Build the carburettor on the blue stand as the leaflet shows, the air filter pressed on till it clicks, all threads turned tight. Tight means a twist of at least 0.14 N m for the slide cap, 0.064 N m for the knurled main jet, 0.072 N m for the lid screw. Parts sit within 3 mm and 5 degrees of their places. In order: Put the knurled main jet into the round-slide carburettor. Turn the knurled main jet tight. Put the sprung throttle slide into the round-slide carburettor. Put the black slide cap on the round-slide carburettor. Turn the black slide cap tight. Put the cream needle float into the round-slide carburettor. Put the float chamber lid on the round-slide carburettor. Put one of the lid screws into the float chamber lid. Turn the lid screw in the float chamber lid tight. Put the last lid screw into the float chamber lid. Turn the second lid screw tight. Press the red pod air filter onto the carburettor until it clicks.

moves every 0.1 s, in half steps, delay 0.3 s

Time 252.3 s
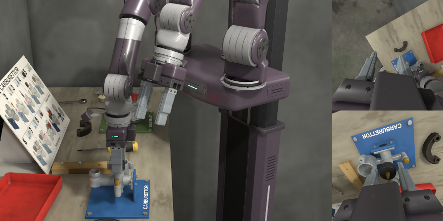C523 R467666543497600500505500400046e483559590 L491611498474591467421500562049e541518562

R500500502500412498482
R499498504500456498500
hold
hold
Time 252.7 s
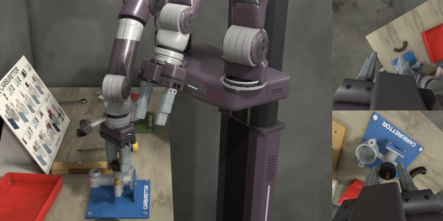C523 R467666543499600500569501427046e483560590 L491611498474591467421500562049e541518562

R500498502500526500500
R500498502500570500490
R500498502498602500500
R500498502498612500500
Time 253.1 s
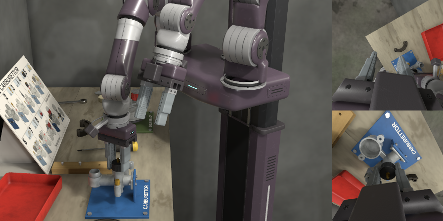C523 R467666543499600500587500451035e482560590 L491611498474591467421500562049e541518562

R500498502500614500500
R500498502500616500500
R502498502498616500500
R502498502498616500500
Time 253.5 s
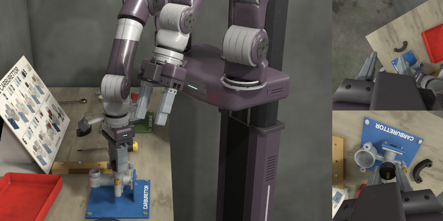C523 R467666543500600500541500409035e482560590 L491611498474591467421500562049e541518562

R502498502498616500500
R500498502498614500500
R500498502500614500500
R500498502500614500500
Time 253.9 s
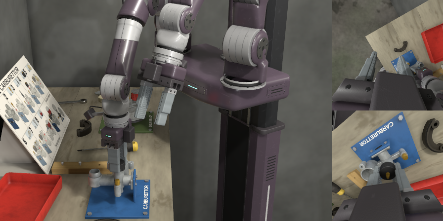C523 R467666543500600500459500409035e482560591 L491611498474591467421500562049e541518562

R500498502498616500500
R500498502500614500500
R500498500500614500500
R500496500500616502500
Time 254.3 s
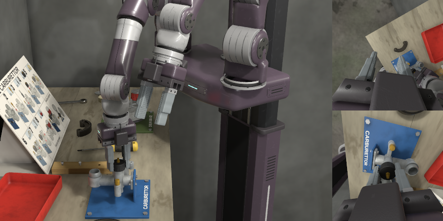C523 R467666544500600499405500469035e482560591 L492611498474591467421500562049e541518562

R500496500500614502500
R500496502500614500500
R500496502500616500500
R500496502500614500500
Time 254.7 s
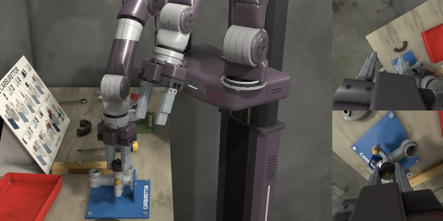C523 R467666544500600499414501551035e482560591 L491611498474591467421500562049e541518562

R500496502500614500500
R500496502500616500500
R500496502500614500500
R500496502500616500500
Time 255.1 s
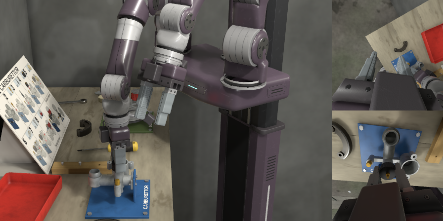C523 R467666543500600499469501595035e482560591 L491611498474591467421500562049e541518562

R500496502500614500500
R500496502500616500500
R500496502500614500500
R500496502500616500500
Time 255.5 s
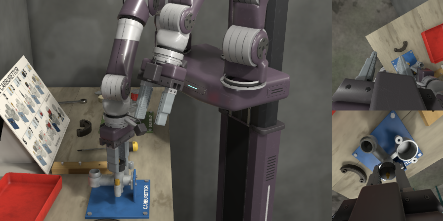C523 R467666543499600499558501581035e483560591 L491611498474591467421500562049e541518562

R500496502500590500500
R500496502500546500500
hold
hold
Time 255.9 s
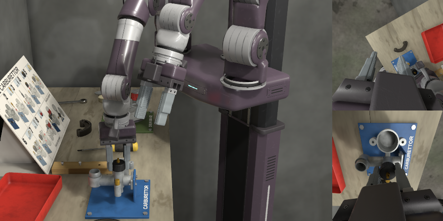C523 R467666543499600499599501511035e483560591 L491611498474591467421500562049e541518562

hold
R500496502500500500511
hold
hold
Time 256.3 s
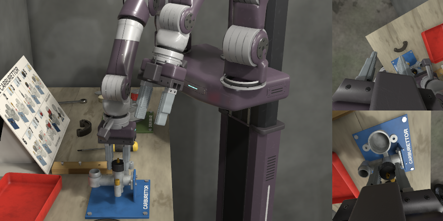C523 R467666543499600499600501490035e483560591 L491611498474591467421500562049e541518562

hold
R501498504500474500500
R501498504500430500500
R501498504500398500500e497496495 Le500502498
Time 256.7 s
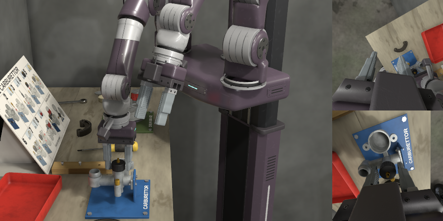C523 R467666543499600499600501490046e483560591 L491611498474591467421500562049e541518562

R501500504500386500500
R501500504500384500500
R501500504500386500500
R500498502500386500500
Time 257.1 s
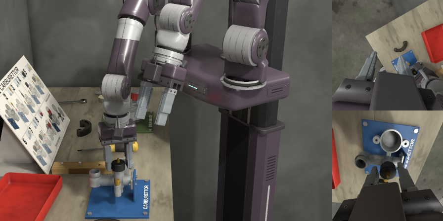C523 R467666543499600499591501542046e483559591 L491611498474591467421500562049e541518562

R500498502500384500500
R500498502500386500500
R501498504500386500500
R501498504502384500500
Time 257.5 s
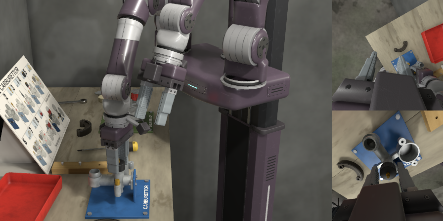C523 R467666543499600499529501596046e483559590 L491611498474591467421500562049e541518562

R500498502502384500500
R500498502500384500500
R500498502500384500500
R500498502500386500500
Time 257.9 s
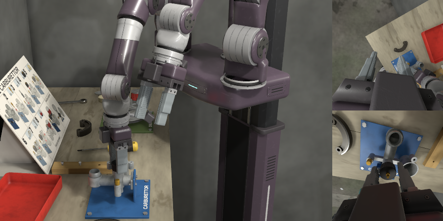C523 R467666543500600499449500586046e482559590 L491611498474591467421500562049e541518562

R501498504500386500500
R501498504500386500500
R500498502500384500500
R500498502500384500500
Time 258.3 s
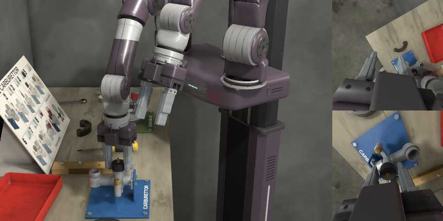C523 R467666543500600499402500519046e482560590 L491611498474591467421500562049e541518562

R501498504500384500500
R501498504500386500500
R500498502500384500500
R500498502500384500500
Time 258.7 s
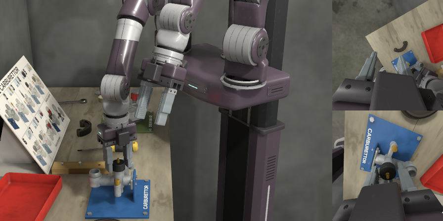C523 R467666543500600500420500440046e482560590 L491611498474591467421500562049e541518562

R500498502498384500500
R501498504498386500500
R501498504500384500500
R501498504500384500500
